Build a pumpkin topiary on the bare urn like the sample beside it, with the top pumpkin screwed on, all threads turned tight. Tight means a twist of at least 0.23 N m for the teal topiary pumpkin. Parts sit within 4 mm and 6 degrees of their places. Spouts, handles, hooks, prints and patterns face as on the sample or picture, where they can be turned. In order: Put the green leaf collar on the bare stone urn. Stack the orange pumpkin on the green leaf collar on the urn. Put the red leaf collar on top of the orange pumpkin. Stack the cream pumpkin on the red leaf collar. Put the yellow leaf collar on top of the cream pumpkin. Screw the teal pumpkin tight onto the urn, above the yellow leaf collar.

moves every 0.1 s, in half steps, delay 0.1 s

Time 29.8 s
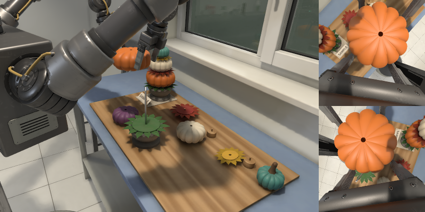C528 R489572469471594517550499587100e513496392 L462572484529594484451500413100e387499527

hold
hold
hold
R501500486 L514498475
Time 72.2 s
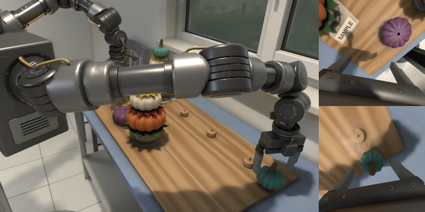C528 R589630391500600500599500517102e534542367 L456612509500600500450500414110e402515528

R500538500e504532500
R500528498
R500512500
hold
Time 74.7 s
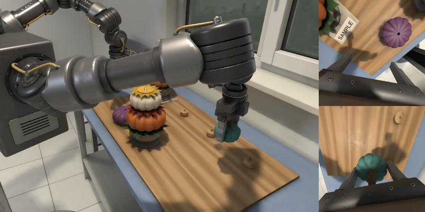C528 R553607410501600500562499578078e528527355 L456612510500600500450500414110e402515528

R401438551498444502500e482440526
R403438552500444502500e477436530
R401438551500444502500e471430536
R401438551500446502500e468432539
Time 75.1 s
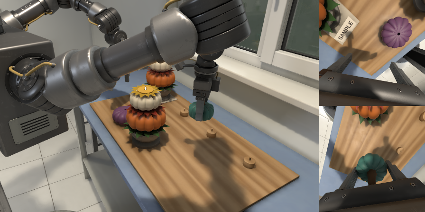C528 R533594420501600500527500596078e524515360 L456612510500600500450500414110e402515528

R401438551500444502500e468440541
R403438552500444502500e468442543
R409442548500450502500
R420448543500454502500
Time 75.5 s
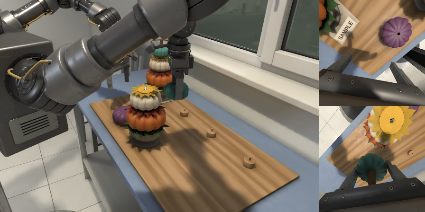C528 R516583429501600500493500600078e518502368 L456612510500600500450500414110e402515528

R439462533500464502500
R458474522500476502500
R477486512500488502500
R492496503500496502500
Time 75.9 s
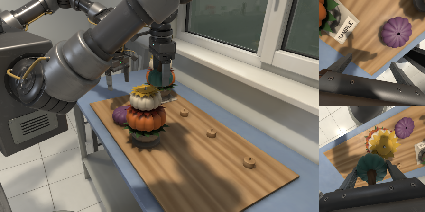C528 R502574437501600500466500594078e513494375 L456612510500600500450500414110e402515528

hold
R500500500
hold
hold
R485502511
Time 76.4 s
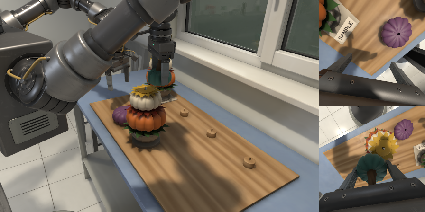C528 R502574437500600500466500594078e512494375 L456612509500600500450500414110e402515528

R470504521
R453508536
R442510543e483488553
R455516534
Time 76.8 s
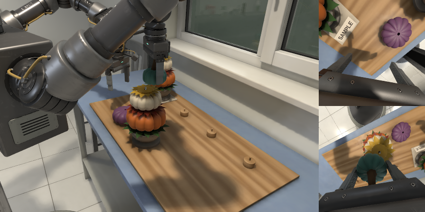C528 R497575441500600500466500594078e511493381 L456612509500600500450500414110e402515528

R474524518
R492526505
R500524500
R500522498
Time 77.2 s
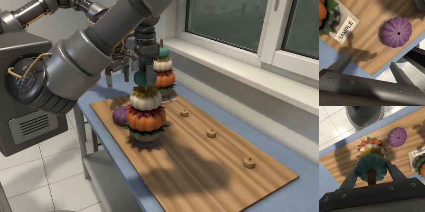C528 R490579446500600500466500594078e510493388 L456612510500600500450500414110e402515528

R500518500
R500510500
hold
hold
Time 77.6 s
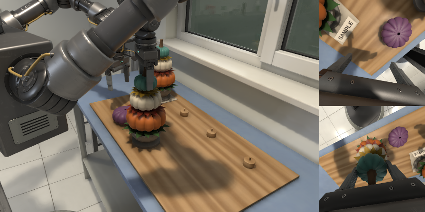C528 R490582445500600500466500594078e512495388 L456612509500600500450500414110e402515528

R500504500500546500500
R500504498500594500500e502502502
R500504498500618500500
R500504498500618500500
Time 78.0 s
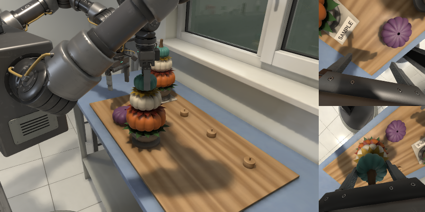C528 R490582445500600500497500600078e512495388 L456612509500600500450500414110e402515528

R498504498500620500500e500502500
R498504498500620500500
R498504498500620500500
R498504498500622500500e504504502
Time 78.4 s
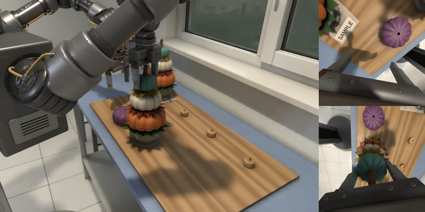C528 R490582445500600500572500569078e512496388 L456612509500600500450500414110e402515528

R496504498500620502500
R496504498500620502500e502502502
R496504498500620502500
R496504500500620502500
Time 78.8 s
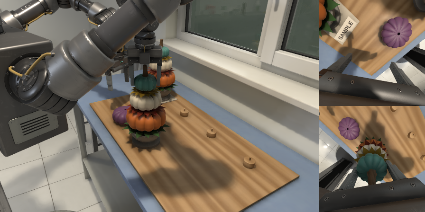C528 R490583445500600500600500491078e513496389 L456612510500600500450500414110e402515528

R496504500500620502500e502504502
R496504500500620500500
R496504500500620500500
R496504500500620502500e504506500
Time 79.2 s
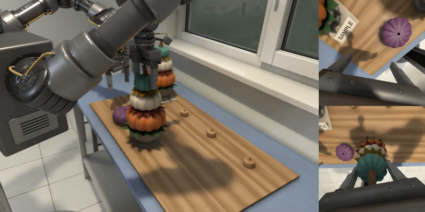C528 R490583445501600500559499419078e513496389 L456612509500600500450500414110e402515528

R496504502500620500500
R496504502500622500500
R498504502502620500500e504504500
R498504502502618500500
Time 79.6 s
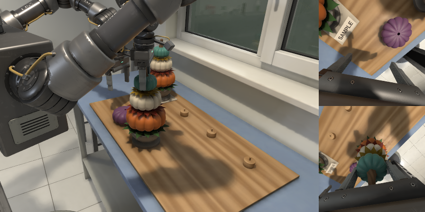C528 R489583445500600500478500402078e514497390 L456612509500600500450500414110e402515528

R498504502500618500500
R500504502500620500500e502504500
R500504502502622500500
R500504502500622500500
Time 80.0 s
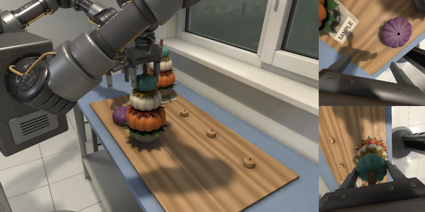C528 R490583446500600500413500451078e514498390 L456612509500600500450500414110e402515528

R500504500500622500500e502504502
R500504500500612500500
R500504500500572500500
R500504500500530500500
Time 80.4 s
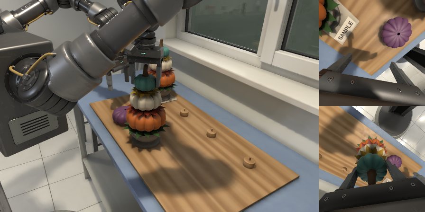C528 R490583446500600500405500532078e514498390 L456612509500600500450500414110e402515528

hold
hold
R500504502500500500511
hold
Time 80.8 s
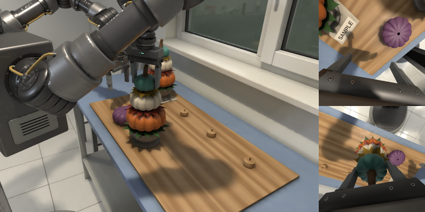C528 R490583446500600500410500544078e515499390 L456612509500600500450500414110e402515528

hold
hold
R498498498500492500500
R498498498500452500500
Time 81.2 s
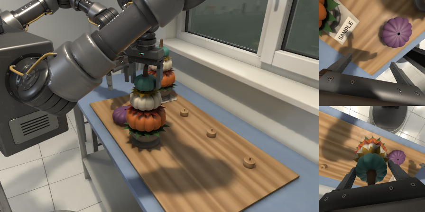C528 R490583446500600500410500544089e515499390 L456612510500600500450500414110e402515528

R498500500500406500500e494494501
R498500502500380500500
R498498500500374498500
R498498500500376498500e496494500
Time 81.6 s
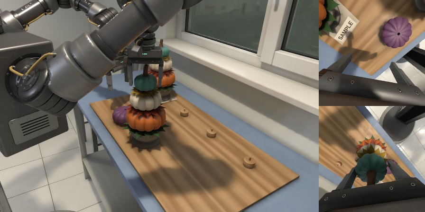C528 R490583446500600500400499491089e514498390 L456612510500600500450500414110e402515528

R498500498500376500500
R498500498500376500500
R498500498500376500500e498494498
R498500498500376500500
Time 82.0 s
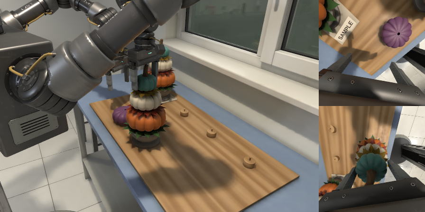C528 R489583446500600500444500417089e514498390 L456612510500600500450500414110e402515528

R498498498500376500500
R500500498500376500500e496496496
R502500498500376500500
R500500498500376500500
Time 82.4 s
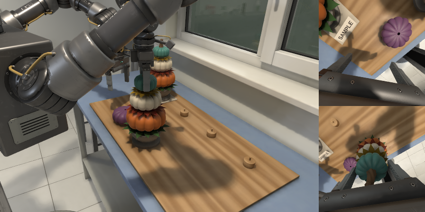C528 R489583445500600500529500404089e514497389 L456612510500600500450500414110e402515528

R500498498500374500500e498496498
R502500498500374500500
R502500500500376500500
R502500500500378500500e496498498
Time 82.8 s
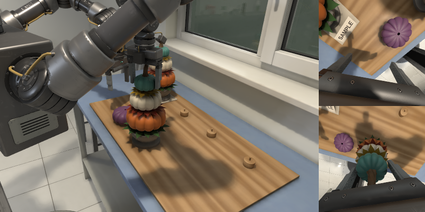C528 R490583445500600500593500462089e513496389 L456612510500600500450500414110e402515528

R502498500500376500500
R502498500500374500500
R500498502500374500500e498496500
R502500502500376500500
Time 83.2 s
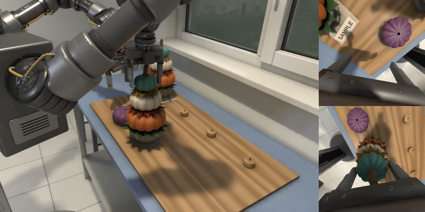C528 R490583445500600500588500547089e513496389 L456612510500600500450500414110e402515528

R502500502500376500500e496494500
R500500502500376500500
R500498502500376500500
R500500500500376500500e496496500
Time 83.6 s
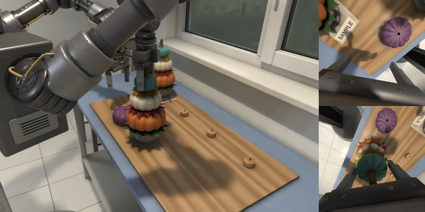C528 R490583445500600500519500598089e512495389 L456612510500600500450500414110e402515528

R500500502500382500482
R498500502500424500500
hold
hold
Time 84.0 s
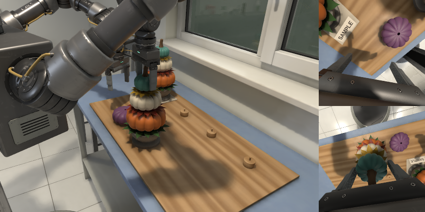C528 R490583446500600500446500584083e512495389 L456612510500600500450500414110e402515528

R500500500
hold
R500500500500508500500
R500500500500548500490
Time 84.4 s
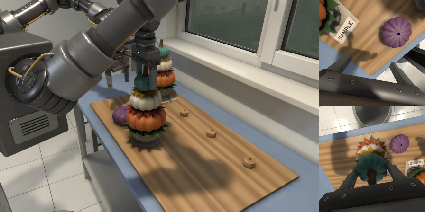C528 R490583445500600500445500583078e512495389 L456612510500600500450500414110e402515528

R500500498500594500500e500500500
R500500498500620500500
R500500498500624500500
R500500498500626500500e502502498
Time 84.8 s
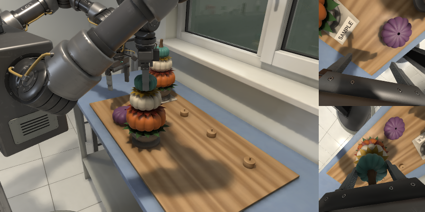C528 R490583445500600500507500600078e512495389 L456612510500600500450500414110e402515528

R498500498500624500500
R498500498500624500500
R498500498500624500500e502500498
R498500498500624500500
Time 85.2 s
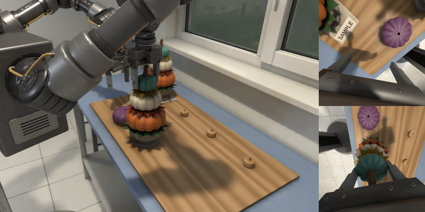C528 R490583445500600500582500558078e513496389 L456612510500600500450500414110e402515528

R496500498500626500500
R496500498500624500500e500500498
R496500500500624500500
R496500500500624500500
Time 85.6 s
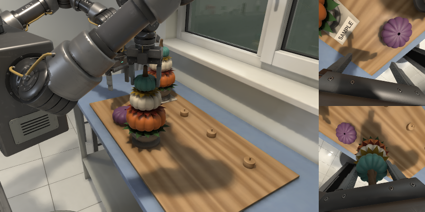C528 R490583445500600500596500473078e513496389 L456612510500600500450500414110e402515528

R496500500500624500500e502502500
R496500500500626500500
R496500500500624500500
R498500502500624500500e502500502
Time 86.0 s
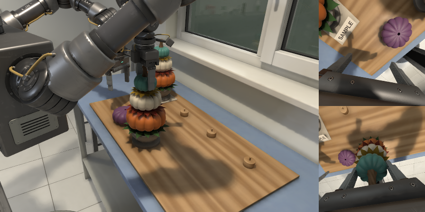C528 R490583445500600500539500408078e513497389 L456612510500600500450500414110e402515528

R498500502500624500500
R498500502500626500500
R498500502500626500500e500502502
R498500502500624500500
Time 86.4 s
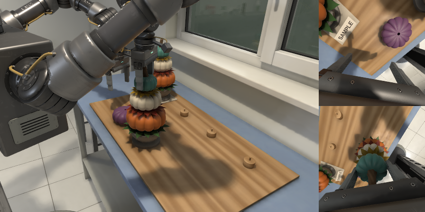C528 R490583445500600500454500411078e514498390 L456612510500600500450500414110e402515528

R498500502500624500500
R500500502500626500500e502502502
R500500502500626500500
R500500500500624500500
